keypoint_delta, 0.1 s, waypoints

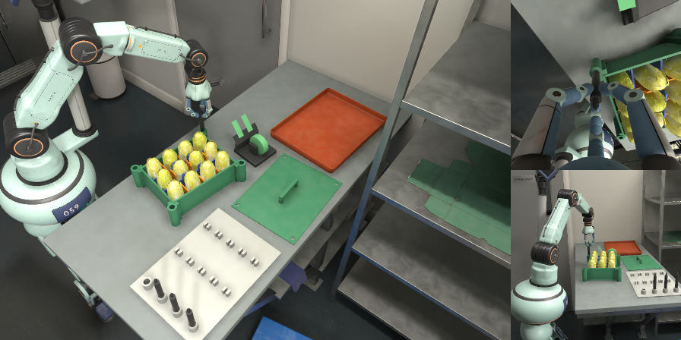R -197 974 1169, -1 100 1, -13 1 -99, 11, tips 0 -13 146, 11 7 146, -13 7 146. Base. Camera 1152, 0 74 67, 100 -1 0

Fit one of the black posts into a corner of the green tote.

R499522502500500485503500507t500515492i481492489m519490488 B500500500
